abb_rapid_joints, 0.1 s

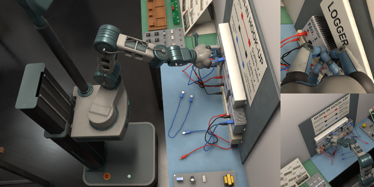R joints -73 84 8 114 -27 5 63, 642 206 258, 79 30 -54, 44 -88 16, 0, tips 0 -19 156, 2 0 147, 0 -14 134, -11 0 153. Torso joints 528. Base. Camera 469 -579 1377, -15 48 -87, 99 3 -16
MoveAbsJ [-73.0,84.3,8.0,113.7,-26.7,4.8,62.9], vmax, fine, tool0;
g_MoveTo 0.0;
Set_thumb [0.0,-18.8,155.8];
Set_index [2.1,0.0,147.4];
Set_middle [0.0,-14.2,133.8];
Set_ring [-10.8,0.0,152.7];
Set_torso [528.4];
Set_base [0.0,0.0,0.0];

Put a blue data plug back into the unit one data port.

MoveAbsJ [-74.4,84.5,7.7,115.0,-24.7,1.9,60.6], vmax, fine, tool0;
g_MoveTo 39.3;
Set_thumb [0.0,-31.4,157.2];
Set_index [30.3,0.0,157.4];
Set_middle [0.0,32.5,158.0];
Set_ring [-32.4,0.0,157.2];
Set_base [-0.1,0.0,0.0];
